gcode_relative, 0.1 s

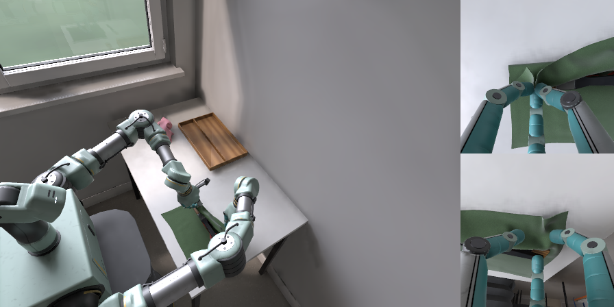R 551 -69 823, -25 -13 -96, -4 -99 14, 39, tips 0 -28 146, 23 14 147, -23 14 146. L 474 100 833, 29 0 -96, 49 -86 15, 0, tips 0 4 148, 9 -8 147, -5 -5 148. Base. Camera 222 -406 1788, 42 53 -73, 85 -52 11

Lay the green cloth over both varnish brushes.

T1 G91 G1 X0.6 Y-0.4 Z-1.2 A-0.3 B0.8 C0.7 S38.2
T1 M100 (thumb) 0.0 1.4 0.1
T2 G91 G1 X4.3 Y-0.2 Z2.2 A0.0 B0.5 C0.0 S0.0
